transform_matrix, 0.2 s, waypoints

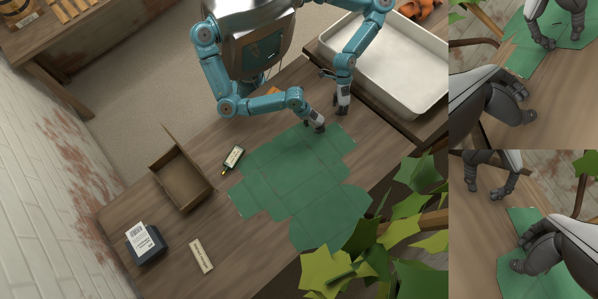R 541 41 797, 0 -1 -100, 81 59 0, 30, tips 16 25 124, 21 70 125, 4 71 125. L 514 189 794, -1 0 -100, -97 24 1, 28, tips 15 -25 124, 21 -68 125, 4 -69 125. Base. Camera 900 -430 1927, -37 6 -93, 43 89 -11
right matrix: -0.590 0.808 -0.002 0.541 0.808 0.590 -0.005 0.041 -0.003 -0.005 -1.000 0.797; gripper: 0.030; thumb: 0.016 0.025 0.124; index: 0.021 0.070 0.125; middle: 0.004 0.071 0.125
left matrix: -0.240 -0.971 -0.009 0.514 -0.971 0.240 -0.003 0.189 0.005 0.008 -1.000 0.794; gripper: 0.028; thumb: 0.015 -0.025 0.124; index: 0.021 -0.068 0.125; middle: 0.004 -0.069 0.125
base: 0.000 0.000 0.000

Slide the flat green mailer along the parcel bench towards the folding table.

right matrix: -0.592 0.806 -0.018 0.513 0.806 0.592 -0.008 0.050 0.004 -0.019 -1.000 0.790; gripper: 0.031; thumb: 0.018 0.024 0.124; middle: 0.004 0.070 0.125
left matrix: -0.238 -0.971 -0.022 0.488 -0.971 0.238 0.002 0.198 0.003 0.021 -1.000 0.790; gripper: 0.030; thumb: 0.015 -0.023 0.124; index: 0.021 -0.068 0.126
